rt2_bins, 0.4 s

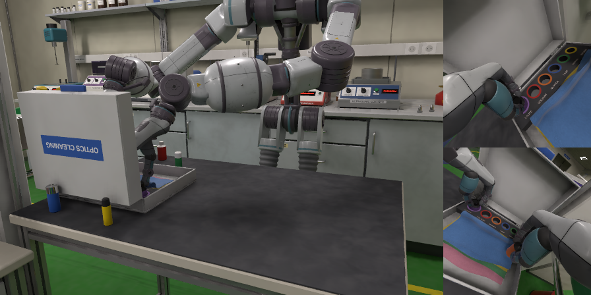R 688 -387 124, 2 0 -100, 100 -1 2, 22, tips 21 35 153, 30 79 154, 6 77 154. L 810 -185 70, 3 -1 -100, -93 35 -3, 20, tips 21 -35 153, 30 -75 154, 6 -77 154. Base. Camera 1510 387 377, -88 -41 -25, -42 91 -3

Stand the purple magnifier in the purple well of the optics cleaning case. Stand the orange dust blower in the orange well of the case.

0 128 128 128 128 128 128 239 128 128 128 128 128 128 128 128 128 128 128 125 128 128 128 244 128 128 128 128 128 128 128 128 128 128 128 128
